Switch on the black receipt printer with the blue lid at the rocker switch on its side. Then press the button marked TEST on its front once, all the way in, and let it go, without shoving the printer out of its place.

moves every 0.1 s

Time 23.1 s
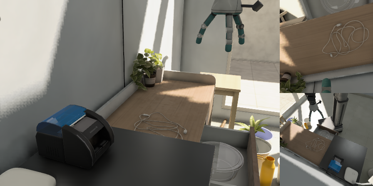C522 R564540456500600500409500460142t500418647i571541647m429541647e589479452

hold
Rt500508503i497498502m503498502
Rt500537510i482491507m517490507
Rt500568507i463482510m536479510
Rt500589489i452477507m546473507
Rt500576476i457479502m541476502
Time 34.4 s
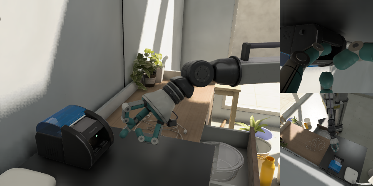C522 R486587393423558474514475404009t500500647i517509609m484510608e559552410

R494497484517503507500
R493497483517502505500
R491497483518502504500
R488497484518503503500
R486498486516503502500
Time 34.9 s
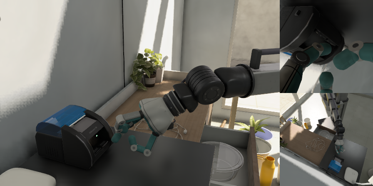C522 R482586385416555496510508401009t500500647i517509609m484510608e557552391

R485499489514503500500
R484500492511502499500
R484500494508501499500
R486501497505501498500
R490501499
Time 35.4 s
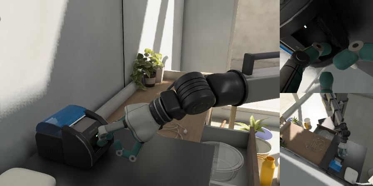C522 R473586380417555511507529405009t500500647i517509609m484510608e547552380

R495501500
hold
hold
R500502500500500499500
R499504500500501498500
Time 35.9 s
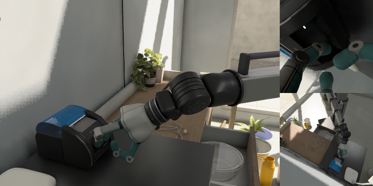C522 R471587380418556511507529405009t500500647i517509609m484510608e546552380

R499505500500501497500
R499505500
R499503500500500498500
R500503500
hold
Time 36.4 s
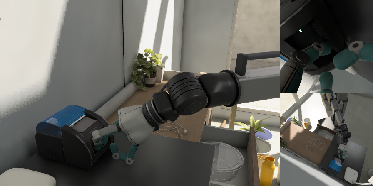C522 R471588380420559512508529405010t500500647i517509609m484510608e544552380

hold
hold
R501498500500500501500
R505494499500500504500t500501500
R515485498501500508500
R526478496501500511500
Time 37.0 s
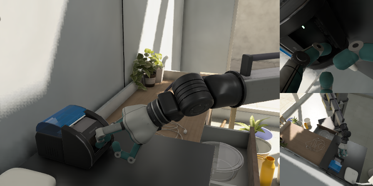C522 R472587380418555512506530405009t500500647i517509609m484510608e549552379

R534474495502500514500
R537472495502500515500
R534476496501500513500
R527479497501500510500
R518485498501500507500
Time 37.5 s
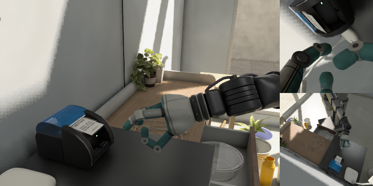C522 R489573377407534513499533406010t500500647i517509609m484510608e571552377

R512490498501500505500
R506495499
hold
hold
Rt500499500m500500501
Rt500488504i503502510m497502511
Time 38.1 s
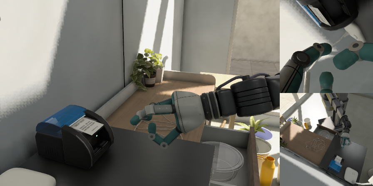C522 R494570376405528514497535406010t500500647i517509609m483510608e575552377

Rt500462509i517510531m483510531
Rt500440505i540523537m460523537
Rt500436496i548528525m452527525
Ri533520508m466519508
Rt500477493i518511499m482511499
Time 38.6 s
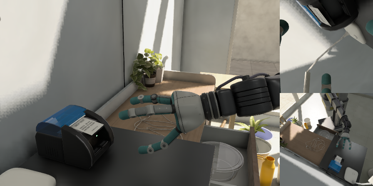C522 R494570376405528514497535406131t500427650i564537648m436537648e575552377

Rm493504498
Ri504502499
hold
hold
hold
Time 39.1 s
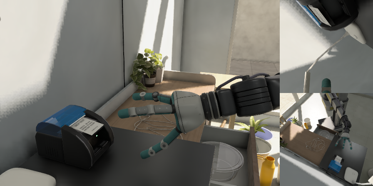C522 R494570376405528514497535406142t500418647i571541647m429541647e575552377

hold
hold
hold
hold
hold
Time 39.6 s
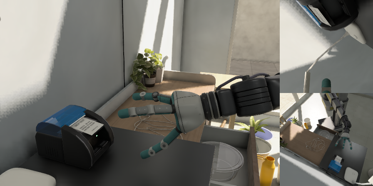C522 R494570376405528514497535406142t500418647i571541647m429541646e575552377

done
